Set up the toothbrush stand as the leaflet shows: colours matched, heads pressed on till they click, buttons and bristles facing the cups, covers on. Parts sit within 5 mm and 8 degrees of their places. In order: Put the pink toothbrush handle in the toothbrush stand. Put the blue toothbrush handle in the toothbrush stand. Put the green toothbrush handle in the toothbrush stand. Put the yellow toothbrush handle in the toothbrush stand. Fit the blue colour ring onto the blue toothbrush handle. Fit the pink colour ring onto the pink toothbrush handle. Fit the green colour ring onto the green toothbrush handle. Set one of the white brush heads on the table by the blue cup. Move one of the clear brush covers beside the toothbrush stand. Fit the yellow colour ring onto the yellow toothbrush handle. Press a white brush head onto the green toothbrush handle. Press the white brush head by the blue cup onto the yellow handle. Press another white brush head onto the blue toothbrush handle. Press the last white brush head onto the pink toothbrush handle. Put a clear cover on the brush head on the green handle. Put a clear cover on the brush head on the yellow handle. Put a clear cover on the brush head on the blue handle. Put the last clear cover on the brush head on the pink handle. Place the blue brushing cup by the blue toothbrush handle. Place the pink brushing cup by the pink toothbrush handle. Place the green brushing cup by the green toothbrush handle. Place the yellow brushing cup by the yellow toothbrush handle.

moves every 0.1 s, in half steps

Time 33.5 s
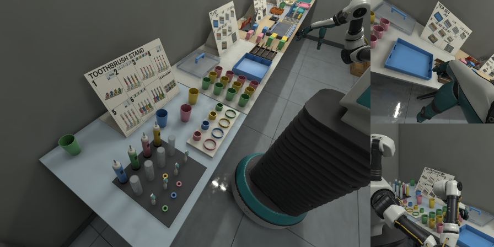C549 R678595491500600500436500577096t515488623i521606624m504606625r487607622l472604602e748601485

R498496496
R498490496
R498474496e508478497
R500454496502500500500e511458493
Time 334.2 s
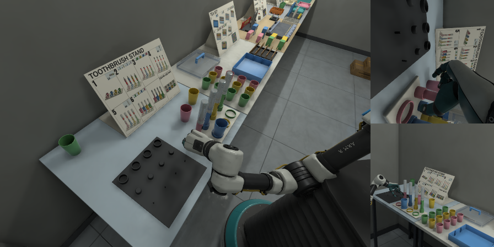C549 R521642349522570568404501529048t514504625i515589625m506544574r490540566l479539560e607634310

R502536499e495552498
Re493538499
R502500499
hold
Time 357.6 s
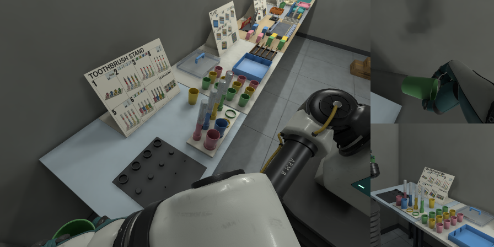C549 R468571258445570546436500423031t515515624i515577625m506545563r490542556l478542551e537604269

R502496501
hold
R504496499
B496500494
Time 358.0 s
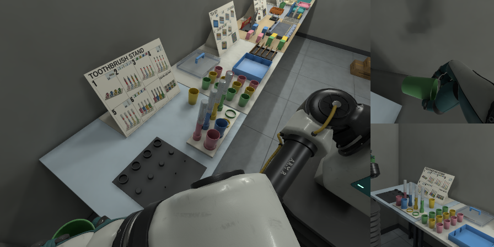C549 R468571258446570546436500423031t515515624i515577625m506545563r490542556l478542551e537604269

B490501483
B482502470
B474503457
B467504447
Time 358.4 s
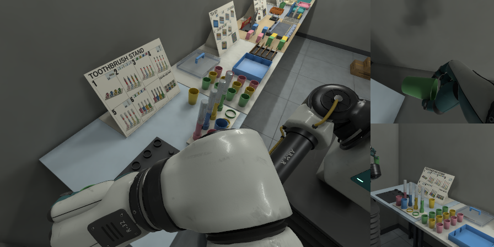C549 R470571275449570550430500428031t515515624i515577625m506545563r490542556l478542551e540604281

B461505437
B457506429
B454507424
B451508420
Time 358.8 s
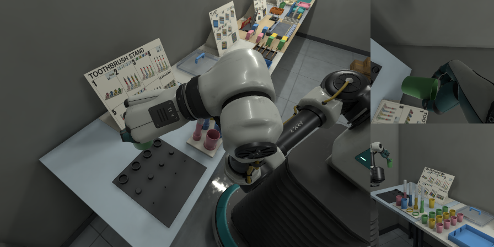C549 R480571311458570557419500441031t515515624i515577625m506545563r490542556l478542551e552604308

B450508418
B451508419
B452508420
B455507426
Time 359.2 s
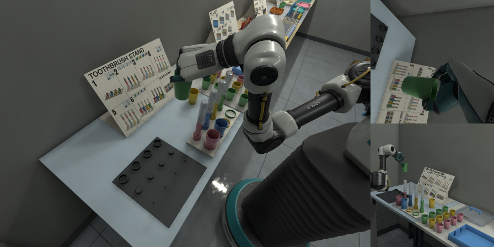C549 R506571362474570566407500464031t515515624i515577625m506545563r490542556l478542551e572604337

B460505434
B465504442
B471504452
B478503464
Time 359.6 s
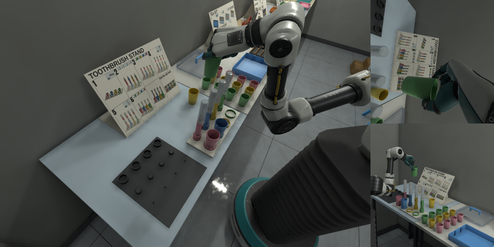C549 R531571390486570570402500480031t515515624i515577625m506545563r490542556l478542551e591604355

B486502476
B494501489
hold
hold
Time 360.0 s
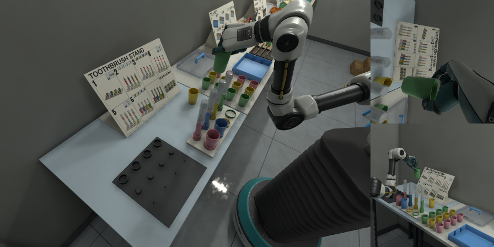C549 R537571397489570570401500484031t515515624i515577625m506545563r490542556l478542551e597604359

hold
hold
R508492498501500502500
hold
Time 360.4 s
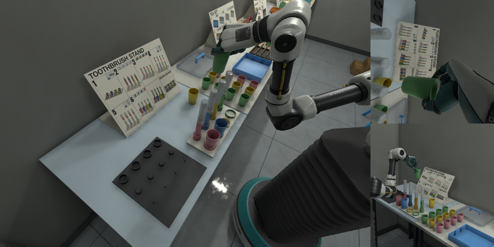C549 R537571397489570570401500484031t515515624i515577625m506545563r490542556l478542551e596604359

hold
hold
R521508492
R545520487499498503500
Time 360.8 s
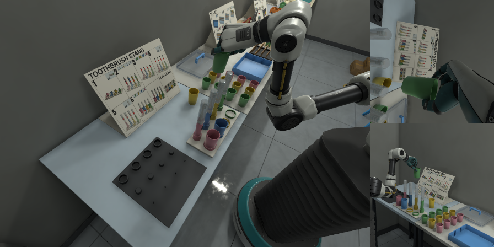C549 R538571397489570570401500484031t515515624i515577625m506545563r490542556l478542551e597605359

R574540478
R591552476499498503500
R589562481499498503500
R577566494
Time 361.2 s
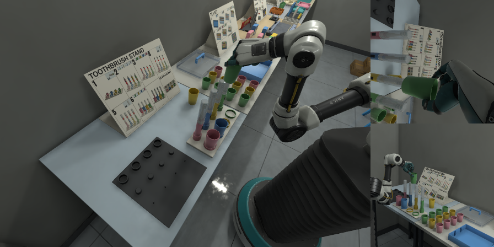C549 R552581393486570570402497482031t515515624i515577625m506545563r490542556l478542551e605617354

R560580513500498500500
R550596529
R545606538500500500500
R540610536
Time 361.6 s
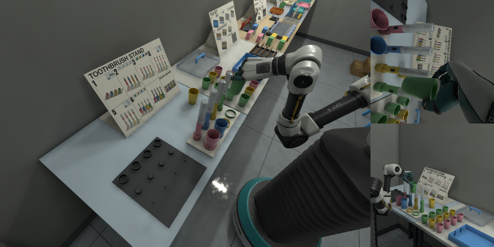C549 R562598397485570570402497481031t515515624i515577625m506545563r490542556l478542551e620633360

R535614532499502498500
R528616526
R524616522500502496500
R523614520
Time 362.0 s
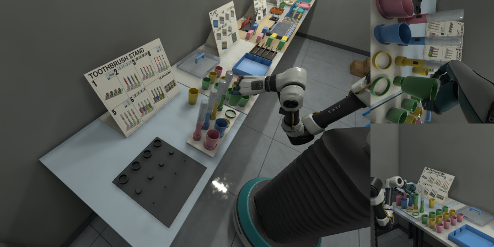C549 R567620403486570570402498483031t515515624i515577625m506545563r490542556l478542551e643646373

R520594515501502497500
R516570510
R509536505
hold
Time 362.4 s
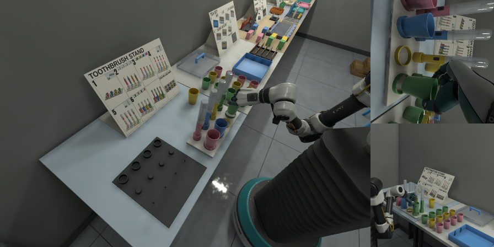C549 R570634406488570570401500483031t515515624i515577625m506545563r490542556l478542551e659649379

hold
hold
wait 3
R500496500
hold
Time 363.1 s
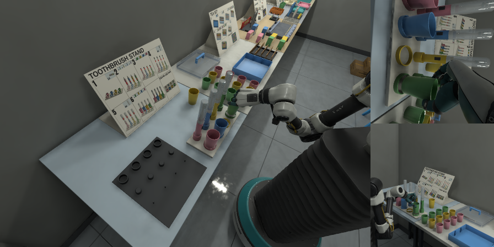C549 R570635406488570570401500483031t515515624i515577625m506545563r490542556l478542551e659649379

hold
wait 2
R501500497
R499504498498500501500
R500508500
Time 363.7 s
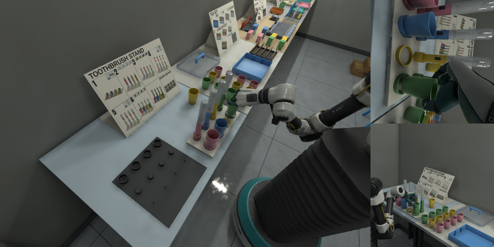C549 R570635406488570570401500483031t515515624i515577625m506545563r490542556l478542551e659649380

R502508499
R502510499
R503510496
R501510497
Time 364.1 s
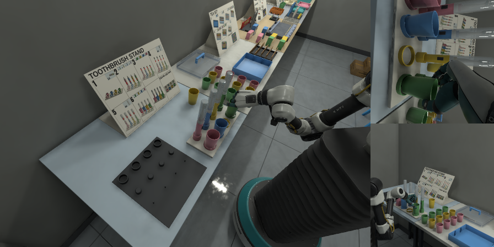C549 R570638406488571569401499483031t515515624i515577625m506545563r490542556l478542551e661649380

R501510497
R501508497
hold
hold
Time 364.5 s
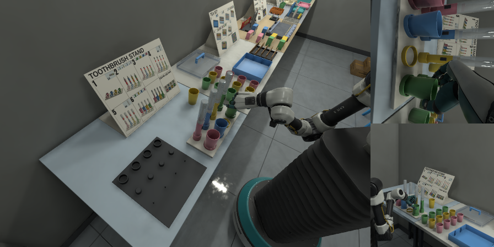C549 R570640406488571569401499483031t514515624i515577625m506545563r490542556l478542551e662650380

R502498499t500511499i501489499r500501499
Rt500505500i500495500
Rt500499500i500501500r500499500
R501498497t500497500i500502500r500499500
Rt500496500i500504500
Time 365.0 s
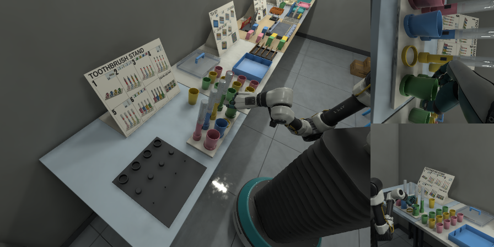C549 R570640406488571569401499483034t514513624i514579626m506545563r490542556l478542551e662650380

Rt501492500i501509500m500499504r500500503l500499501
Rt501494500i500507500m500499506r500499504l501498505
Rt501497500m500500507r500499507l500499504
Rt500498500i500503500m500500506l500499502
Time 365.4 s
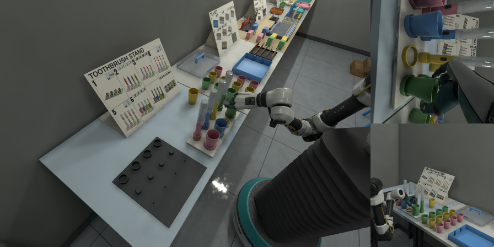C549 R570640406488571569401499483044t515507624i515587626m506544568r490541561l478540555e663650380

R501484497t500497500i500503500m500500505r500500504l501498503
R501466497r500500502
R502434499497498499500m500500502r500500502
R502408499493494499500l500500501
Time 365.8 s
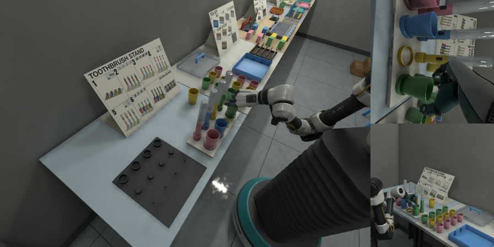C549 R570637406488571569401499483047t515504624i515589626m506544573r490540565l479538557e659649381

R501386502487490500500r500500501
R498376501482488500500l500501501
R495378503480486501500
R489388501480486501500l500501501
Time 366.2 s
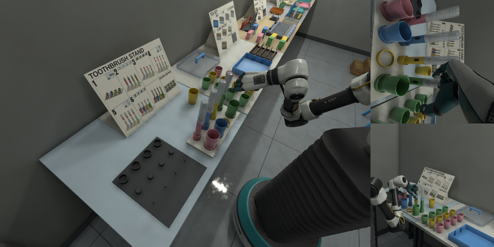C549 R569617406483577562403497477048t515504624i515589626m506544574r490540566l479539558e642640398

R482396500482486500500
R466402499479486499500
R446412499477484498500
R422436500474484497500
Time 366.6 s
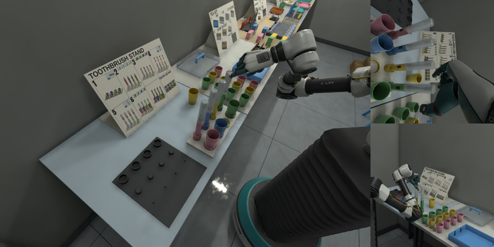C549 R563597407478584549406494467048t515504624i515589626m506544574r490540566l479539559e634618422

R403462503474482497500
R386482513472482498500
R382490531475480499500
R389496554472480498500
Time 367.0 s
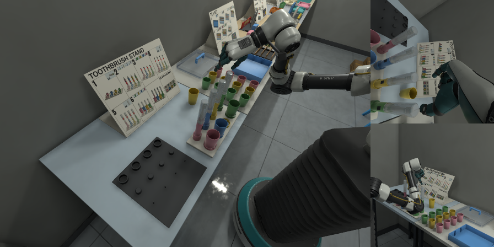C549 R544592410476592531410491458048t515504624i515589626m506544574r490540566l479539559e623611420

R399500571474480497500
R416510583474482497500
R429528579477482498500
R446560567479484497500
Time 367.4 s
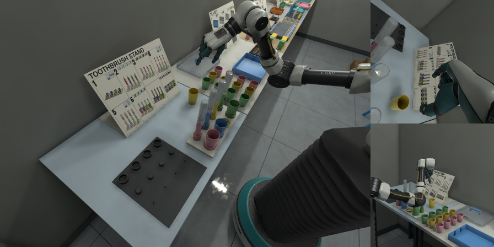C549 R527595423477596513415486449048t515504624i515589626m506544574r490540566l479539559e617602421

R460586551479484497500
R475608535479484494500
R485618523479484494500
R494620510481486494500
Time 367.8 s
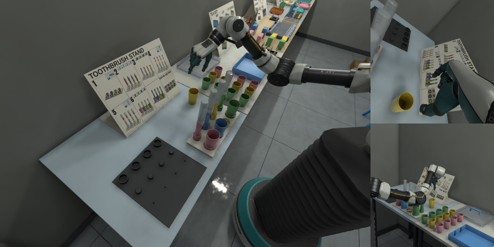C549 R521610430480598498420482443048t515504624i515589626m506544574r490540566l479539559e616601421

R498616505484488494500
R503594501489490496500
R504566498494494496500
R503534496
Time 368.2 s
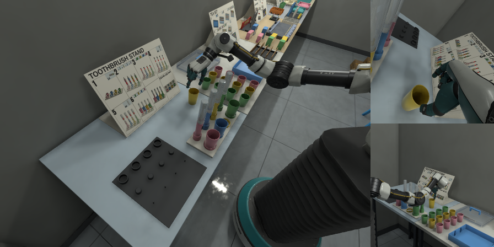C549 R520632431484598487424479438048t515504624i515589626m506544574r490540566l479539559e615602418

R504512498500500500500
R504498498
hold
hold
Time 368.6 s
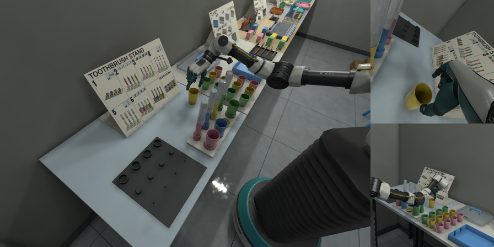C549 R520634431484598487424479438048t515504624i515589626m506544574r490540566l479539559e615603418

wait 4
R505518497
R505540497
R507554496
R505546496
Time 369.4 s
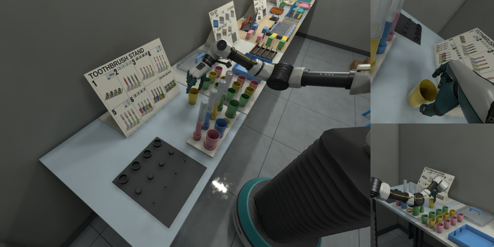C549 R521640431484598486424479438048t515504624i515589626m506544574r490540566l479539559e615604417

R505528496
R503510496
hold
Rt500505500i500497500
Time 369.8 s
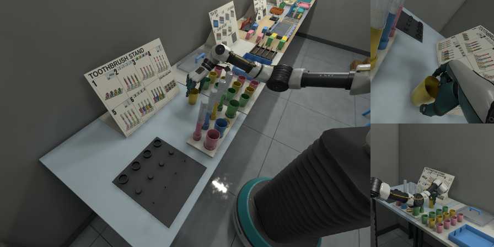C549 R521645430484598486424479438048t515504624i515589626m506544574r490540566l479539559e615605417

hold
Ri500497500
Rt500504500i500497500
Rt500504500i500496500
Rt500504500
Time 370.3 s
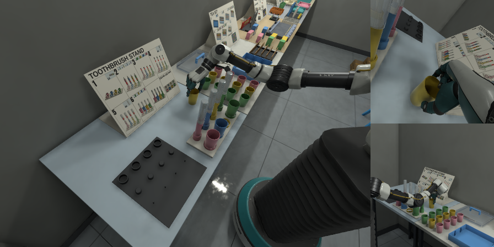C549 R521645430484598487424479438038t515511624i515584626m506544574r490540566l479539559e615605417

Rt500504500i500496500
Ri500496500
Rt500503500i500496500
Rt500503500i500495500
Rt501502500i501497500
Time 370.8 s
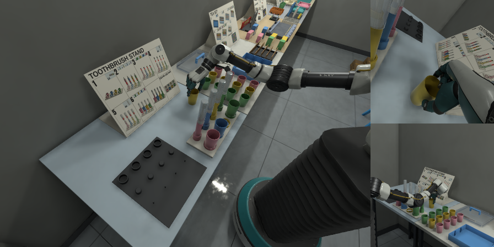C549 R521645430484598487424479438033t515514624i515580626m506544574r490540566l479539559e615605417

Rt501507499i501493499m500500498r500500498l500500499
Rt501512499i501489499m500500497r500500497l501500497
Rm500500497
Rt500513498i501488498m500500497r500500497l501501497
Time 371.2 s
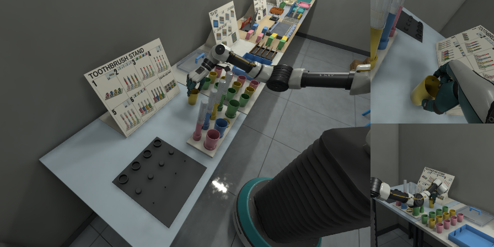C549 R521645430484598487424479438031t515515624i515579626m506544571r490540563l479539557e615605417

Rm500500497r500500497
Rm500500497l500500498
Rm500500497r500500497l500500498
hold
Rm500500497r500501497l500501498
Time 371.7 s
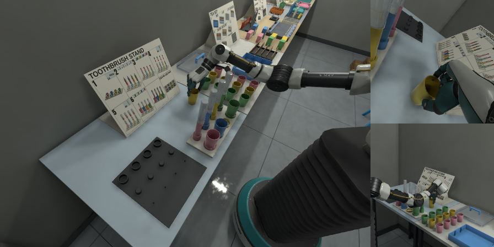C549 R521645430484598487424479438031t515515624i515578625m506544567r490540559l479540554e615605417

R504486498
R504468498
R504440498501502502500m500501498r499501499l500501499
R504410498501506502500
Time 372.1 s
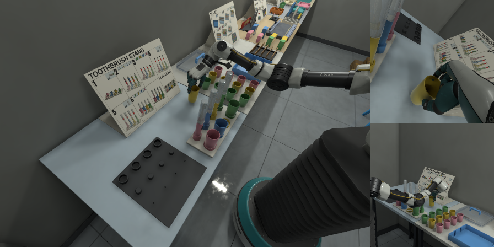C549 R521638431484598487424479439031t515515624i515578625m506544564r490542557l478541552e616605418

R505388496500510500500
R505374496500514500500r500501499l500500499
R505368496500516500500
R504368498500516500500
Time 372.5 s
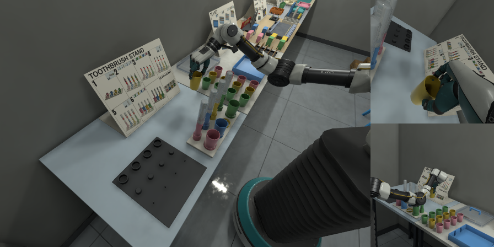C549 R521616430483598489419479446031t515515624i515578625m506545563r490543556l478542551e617601421

R504366498500516500500
R506368495499516498500
R515372490499518498500
R527376487500518500500
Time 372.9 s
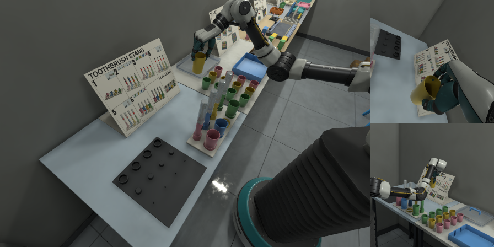C549 R522595430482598490414480454031t515515624i515578625m506545563r490543556l478542551e612594421

R547390482502518499500
R568412476502518499500
R588442466500518500500
R601468455500518500500
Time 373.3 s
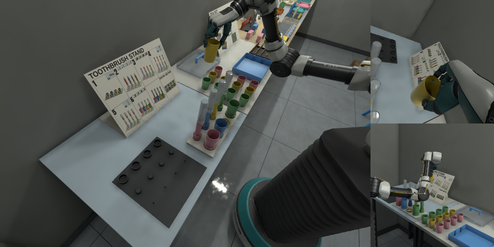C549 R535577425481598493408480466031t515515624i515578625m506545563r490543556l478542551e617592426

R600488445499516498500
R583496437499514498500
R566498434497512499500
R554500425497512499500
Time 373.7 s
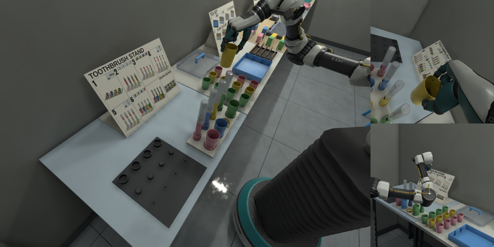C549 R550577415480598496405480476031t515515624i515578625m506545563r490543556l478542551e640585443

R550504411499514498500
R544510403499514498500
R533528408499516498500
R523552424499516498500
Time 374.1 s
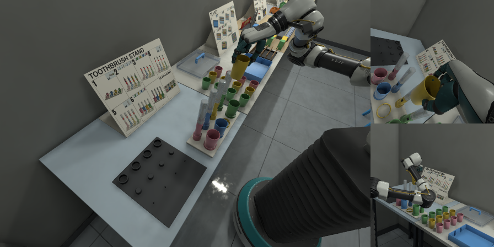C549 R558581398480598497403480485031t515515624i515578625m506545563r490543556l478542551e642587443

R519584442499516498500
R516604459500516500500
R512618474500516500500
R506622484499518498500
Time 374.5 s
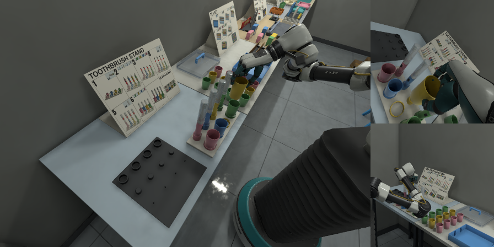C549 R560598392480598498402480494031t515515624i515578625m506545563r490543556l478542551e642605436

R500624491501518497500
R499626494502516499500
R500624496502514499500
R503616496502512499500
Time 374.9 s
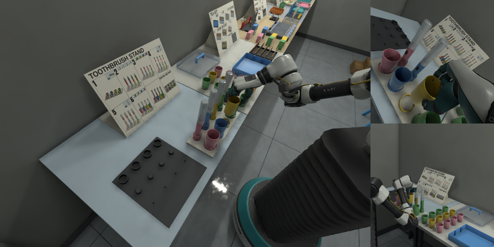C549 R560624391481598500402481506031t515515624i515578625m506545563r490543556l478542551e648631417

R503594496502510499500
R503566496
R502534499
hold
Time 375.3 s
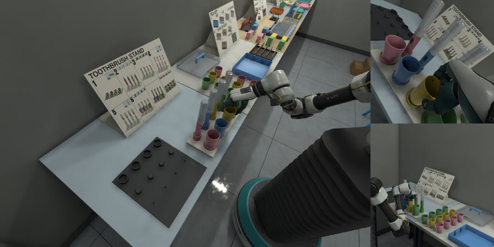C549 R560636391482598502402482509031t515515624i515578625m506545563r490543556l478542551e656640406

R499498498500502500500
hold
hold
hold
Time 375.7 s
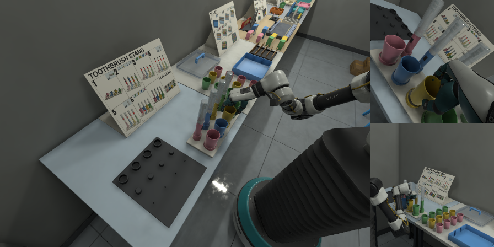C549 R560636391482598502402482510031t515515624i515578625m506545563r490543556l478542551e655640405

hold
hold
R501496497
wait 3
R499500498
R498502496
R498506496
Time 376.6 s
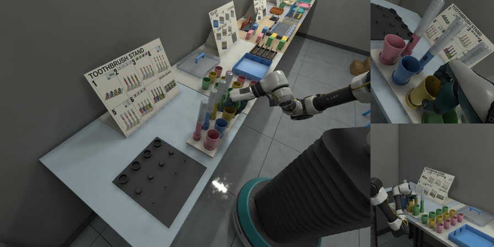C549 R560637391482598501402482510031t515515624i515578625m506545563r490543556l478542551e655640405

R500508496
R501510497
R501510497
R502510499
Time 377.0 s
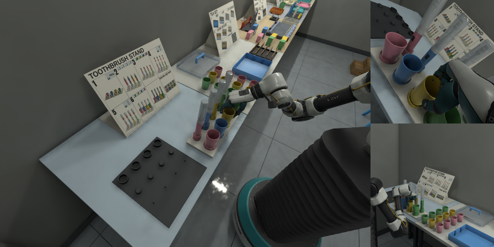C549 R560639391482598502402482510031t515515624i515578625m506545563r490543556l478542551e656641403

R501510497
R501510497501500502500
hold
hold
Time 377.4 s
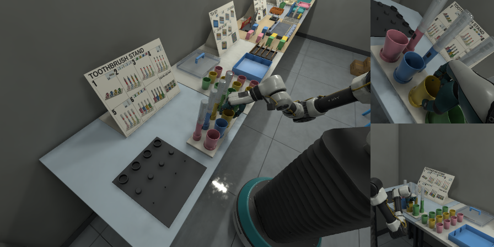C549 R559641391481598502402481510031t515515624i515578625m506545563r490543556l478542551e658642402

hold
Rt501510499i501491499
Rt500504500i500496500
Rt500499500i500501500
Rt500497500i500503500
Rt500495500i500505500
Rt500492500i500507500m500499505r500498503l500499501
Rt500495500i500505500m500500506r500498506l501498505
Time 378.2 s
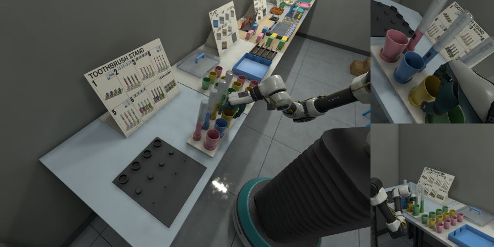C549 R560641391481598502402481510042t515508624i515586625m506544566r490541558l478541551e658642402

Rm500500506r500498506l500499504
Rm500500506r500500503l500499503
R501484497m500499505r500500502l501498503
R501468497r500500502
